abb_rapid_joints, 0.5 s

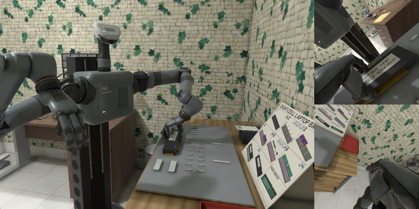R joints -13 66 50 119 -102 96 -172, 399 -404 238, 0 -1 -100, 100 -1 0, 96, tips 17 -13 122, 29 106 123, 6 107 125, -18 107 121. L joints 69 82 -75 130 126 -81 -101, 347 193 39, 0 0 -100, 91 40 0, 53, tips 17 -9 124, 26 -79 124, 6 -78 125, -13 -42 57. Torso joints 601. Base. Camera 931 -695 461, -60 77 -22, 79 62 2
T_ROB_R: MoveAbsJ [-13.0,66.4,50.4,119.3,-101.9,95.6,-172.2], vmax, fine, tool0;
T_ROB_R: g_MoveTo 96.0;
T_ROB_R: Set_thumb [16.9,-12.7,121.9];
T_ROB_R: Set_index [29.1,106.0,123.5];
T_ROB_R: Set_middle [5.6,107.0,124.6];
T_ROB_R: Set_ring [-18.0,106.8,121.1];
T_ROB_L: MoveAbsJ [69.3,82.2,-75.4,129.6,126.0,-81.5,-101.0], vmax, fine, tool0;
T_ROB_L: g_MoveTo 53.5;
T_ROB_L: Set_thumb [16.9,-8.7,123.7];
T_ROB_L: Set_index [26.5,-79.1,124.4];
T_ROB_L: Set_middle [5.6,-78.2,124.7];
T_ROB_L: Set_ring [-13.5,-42.2,56.9];
Set_torso [601.3];
Set_base [0.0,0.0,0.0];

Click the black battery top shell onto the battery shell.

T_ROB_R: MoveAbsJ [-13.0,66.5,49.8,119.2,-102.1,95.3,-172.1], vmax, fine, tool0;
T_ROB_R: Set_thumb [16.8,-12.7,121.9];
T_ROB_R: Set_index [29.1,105.9,123.5];
T_ROB_L: MoveAbsJ [69.1,81.2,-77.7,128.5,124.6,-80.2,-102.1], vmax, fine, tool0;
T_ROB_L: g_MoveTo 38.1;
T_ROB_L: Set_thumb [19.9,-46.7,115.7];
T_ROB_L: Set_index [25.5,-61.2,121.4];
T_ROB_L: Set_middle [5.6,-59.4,118.8];
T_ROB_L: Set_ring [-13.5,-43.1,56.9];
Set_torso [602.7];
